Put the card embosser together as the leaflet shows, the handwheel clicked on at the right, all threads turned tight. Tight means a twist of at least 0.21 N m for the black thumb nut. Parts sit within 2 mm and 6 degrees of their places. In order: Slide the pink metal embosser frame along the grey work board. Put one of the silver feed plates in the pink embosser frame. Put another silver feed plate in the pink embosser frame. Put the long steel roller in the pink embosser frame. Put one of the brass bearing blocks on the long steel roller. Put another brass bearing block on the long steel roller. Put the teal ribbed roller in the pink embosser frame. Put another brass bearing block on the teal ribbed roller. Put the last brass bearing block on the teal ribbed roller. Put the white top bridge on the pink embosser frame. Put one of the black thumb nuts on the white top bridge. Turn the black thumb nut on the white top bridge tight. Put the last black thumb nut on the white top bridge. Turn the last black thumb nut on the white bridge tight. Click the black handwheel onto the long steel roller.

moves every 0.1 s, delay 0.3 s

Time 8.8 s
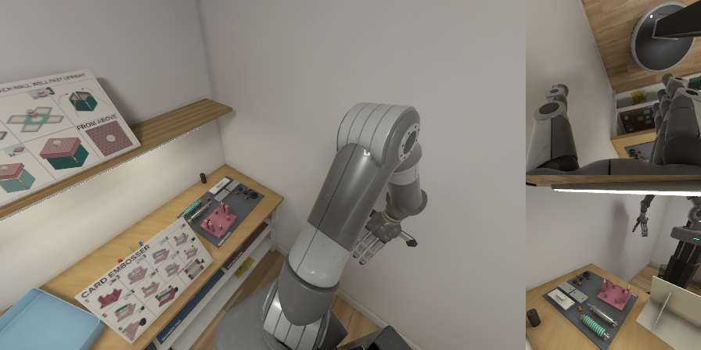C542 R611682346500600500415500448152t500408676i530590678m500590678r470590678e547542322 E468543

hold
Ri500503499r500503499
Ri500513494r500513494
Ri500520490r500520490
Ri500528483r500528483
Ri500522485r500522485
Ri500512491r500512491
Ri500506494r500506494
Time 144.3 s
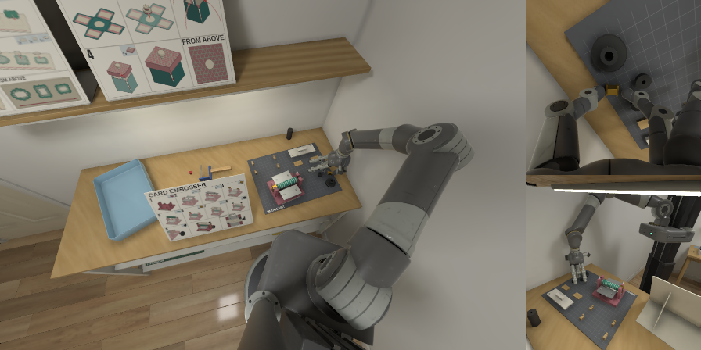C561 R596735389498600500402498521026t500474676i530625657m500523678r470625657e606594322 E520561

Rt500508497i500493506m500488495r500496504
Rt500514495m500482492r500492507
Ri500492506r500491507
Rt500513496i500492506m500482493r500492507
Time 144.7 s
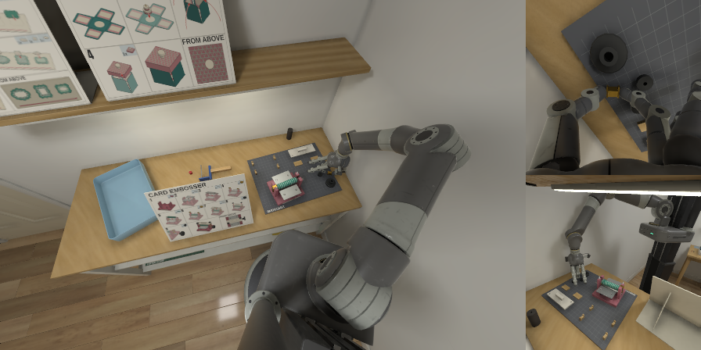C561 R596736389498600500402498521021t500476676i530624657m500520678r470625657e606594322 E520561

R500499499i500492506r500492506
R499495499500501500500i500492505r500492505
R497490499500504500500i500492505r500492505
R492485497500513500500i500492505r500494504
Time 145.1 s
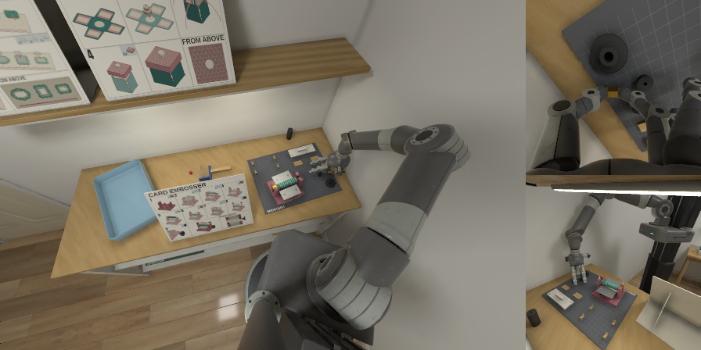C561 R596736389498600500402498521017t500478675i530615664m500519677r470615665e606594322 E520561

R486481495500522500500i500492505r500493504
R479478493500532500500i500492505e478468504
R474476491500540500500i500494503r500497502e470464506
R472476491499543500500r500497501
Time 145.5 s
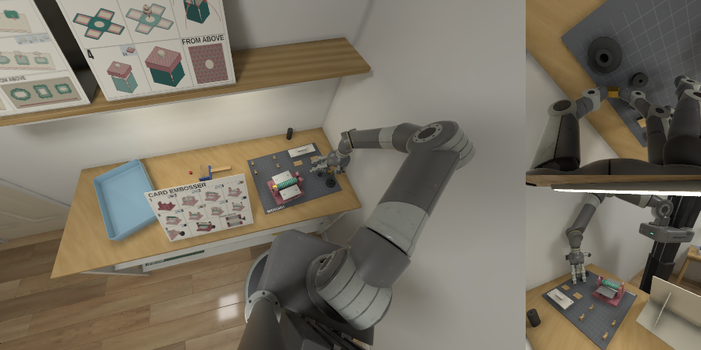C561 R594732388498600501405498530017t500478675i530606671m500519677r470606671e604590321 E520561

R472476490499544500500
R472477490499545500500i500498501r500499500
R471478489499545501500i500498501r500497501
R469480489499545501500r500496502
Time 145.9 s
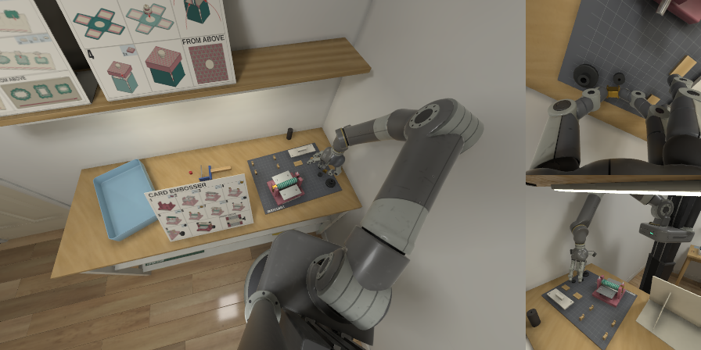C561 R583721384499600501443498582017t500478675i530597675m500519677r470600674e590571323 E520561

R468483489499546500500
R466487488499546500500
R464489488500546500500
R465491487500545500500
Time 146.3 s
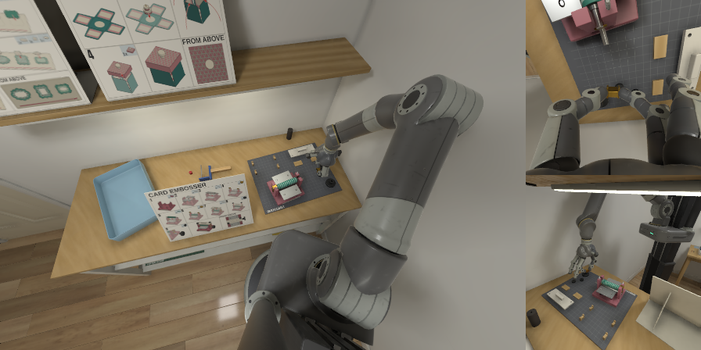C561 R569711379500600501509499600017t500478675i530596676m500519677r470597676e574560323 E520561

R467493488499542500500
R473497490499535501500
R479502493500526500500
R488506496500516500500
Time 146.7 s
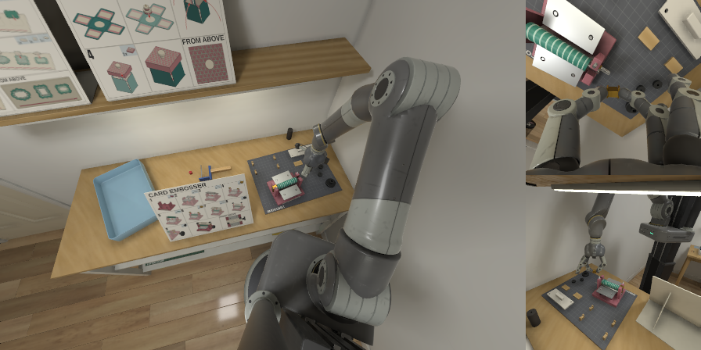C561 R556707375501600501566499576017t500478675i530596676m500519677r470595676e560554322 E520561

R494508498500507500500
R499506500
R500503500500500500500
hold
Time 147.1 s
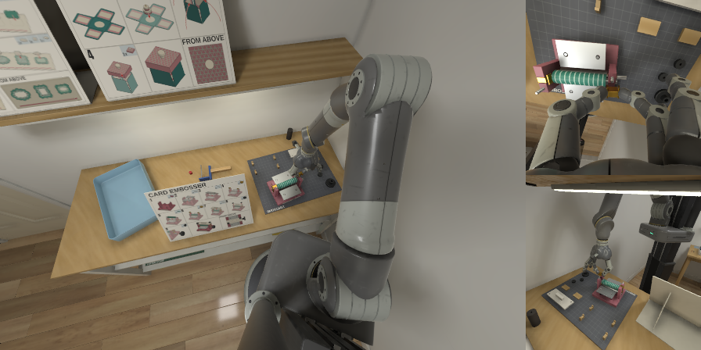C561 R546708371501600500591499541017t500478675i530596676m500519677r470595676e549553323 E520561

hold
R501500500
hold
hold
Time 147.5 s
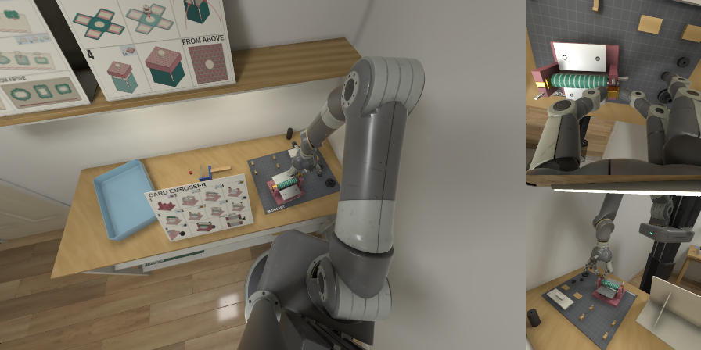C561 R546709371501600500591499541017t500478675i530596676m500519677r470595676e549553323 E520561

hold
R500501500500501500500
R500503499501501501500
R500504499
R500504500
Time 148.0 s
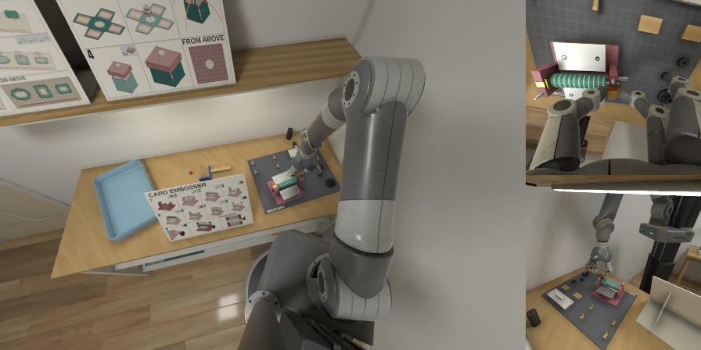C561 R546710371501600500592499540017t500478675i530596676m500519677r470595676e549554324 E520561

R500505500
R500505500
R500503500
R500501500
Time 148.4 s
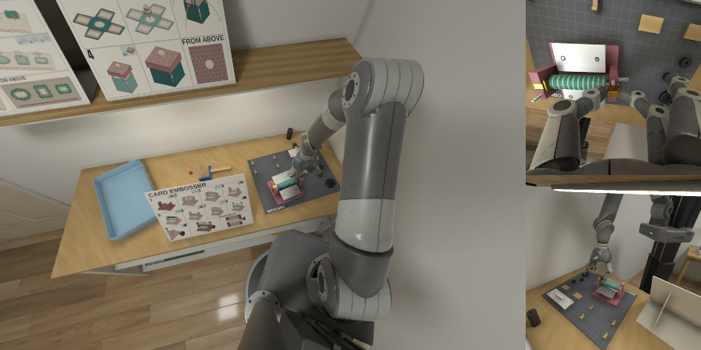C561 R546712371500600501592500540017t500478675i530596676m500519677r470595676e550555325 E520561

hold
hold
R499501499501500498500
R499502499502500497500
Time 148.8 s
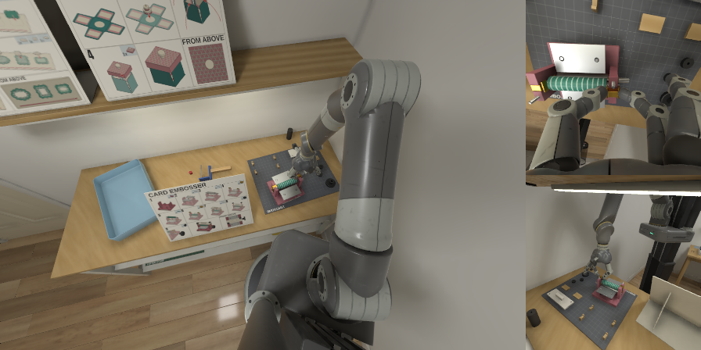C561 R546713371500600501592500540017t500478675i530596676m500519677r470595676e549556325 E520561

R499502500501500498500
R500500500500500499500
R500500500
hold
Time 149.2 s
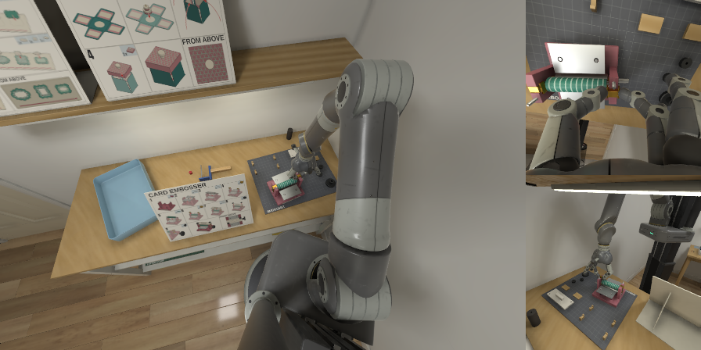C561 R546713371503600503592497540017t500478675i530596676m500519677r470595676e546556325 E520561

Rt500509497i500499500m500486495
Rt500503499m500495499
Rt500499500i500501500m500501500
Rt500498500i500501500m500502500
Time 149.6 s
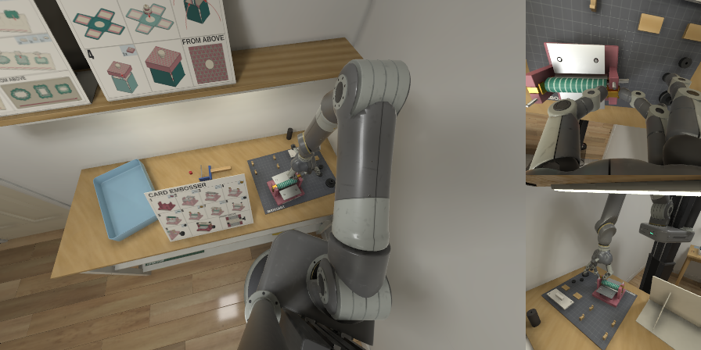C561 R546713371503600503592496540017t500478675i530596676m500519678r470595676e546556325 E520561

Rt500497500m500503499
Rt500496500m500503500
Rt500494500i500514492m500506500r500514492
Ri500521487r500522487
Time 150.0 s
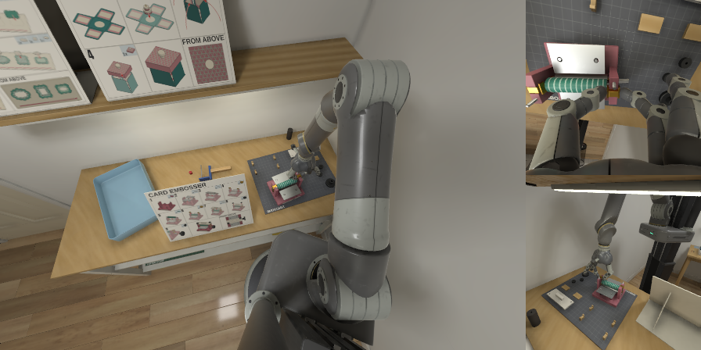C561 R546713371503600503592496540022t500476676i530596676m500522678r470595676e546556325 E520561

Ri500520487m500504500r500523486
R500496499i500515489r500516489e504497497
R500491499i500510492r500509493
R500488500r500505496
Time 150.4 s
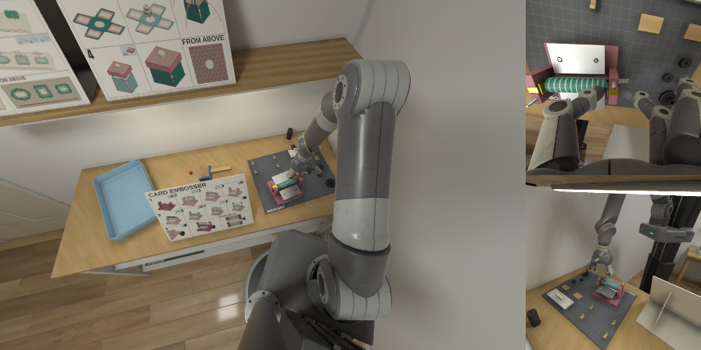C561 R546713371503600503592496540032t500471676i530611668m500527678r470611668e545556325 E520561

R500489500i500504497r500503497
R500494500i500502498
hold
Rr500501499
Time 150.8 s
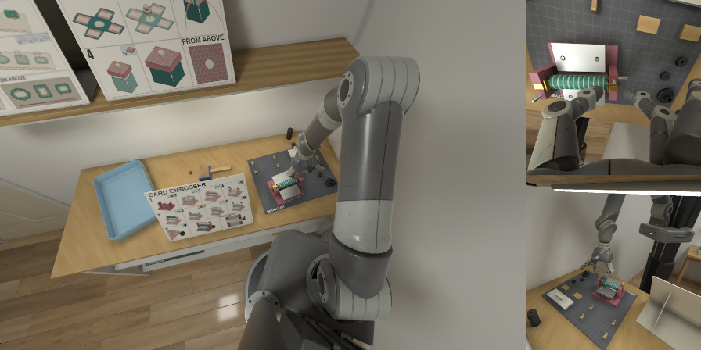C561 R546709371503600503592496540034t500470676i530624658m500528678r470623658e547552323 E520561

hold
R500500500500502500500t500498500m500502500
R497499499500508500500
R493498497500516500500
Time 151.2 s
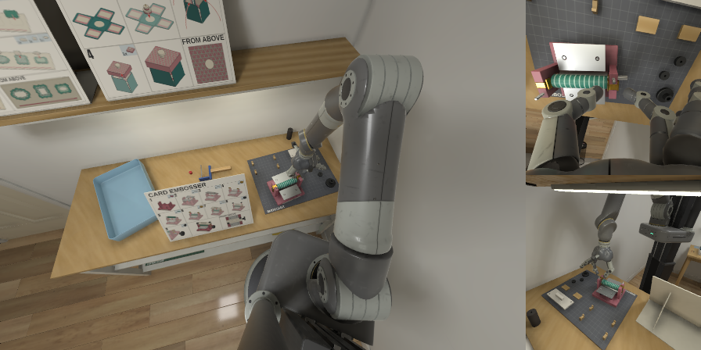C561 R546708371503600503592496540034t500470676i530624657m500528678r470624657e547552322 E520561

R489498495500526501500
R487498494499534501500
R486499494499539501500
R485501494500541501500
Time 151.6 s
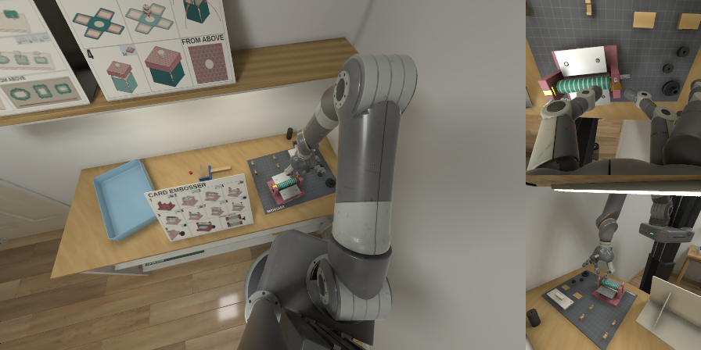C561 R544708370503600502597497522038t500469676i530624657m500530678r470624657e544552322 E520561

R485504493500542501500
R486507493500541501500
R487509494500540501500e481506502
R488510495500537500500e483507502
